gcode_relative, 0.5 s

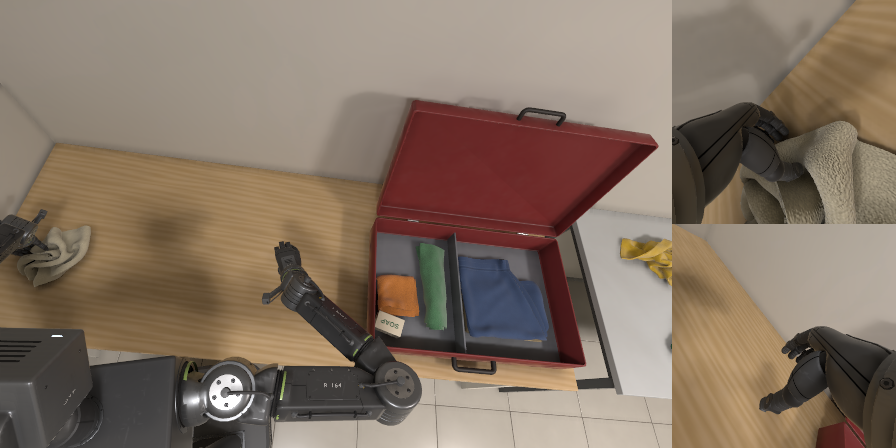R 389 -322 1003, 23 3 -97, 96 15 23, 66, tips 13 0 105, 18 78 105, 3 79 105, -11 80 102, -23 80 90. L 595 459 800, -4 -14 -99, -29 -95 14, 42, tips 13 -12 104, 18 -67 105, 3 -67 105, -11 -68 102, -23 -69 92. Base. Camera 37 -314 1965, 43 -17 -89, -14 -98 12

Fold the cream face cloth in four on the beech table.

T1 G91 G1 X0.0 Y0.0 Z0.0 A0.0 B0.0 C0.0 S66.4
T2 G91 G1 X0.2 Y0.0 Z-1.3 A0.0 B0.0 C0.0 S38.8
T2 M100 (thumb) 0.3 -7.3 -1.0
T2 M100 (index) 0.0 3.6 -0.5
T2 M100 (middle) 0.0 1.4 -0.5
T2 M100 (ring) 0.0 5.3 0.0
T2 M100 (little) 0.0 4.4 0.0
